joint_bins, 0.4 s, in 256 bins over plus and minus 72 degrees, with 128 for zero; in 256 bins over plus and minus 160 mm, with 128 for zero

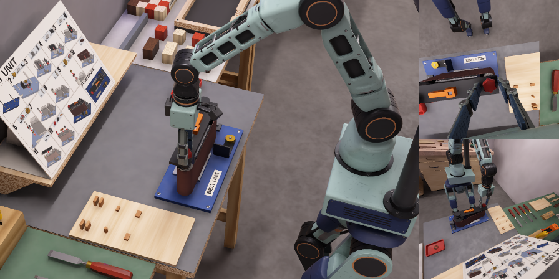R joints -19 25 -7 108 4 47 2, 479 106 166, 0 0 -100, -13 99 0, 47. Torso joints 404. Base. Camera 96 1234 1400, 19 -68 -71, -95 -30 3

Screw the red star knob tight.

144 128 148 128 117 128 49 88 128 128 128 128
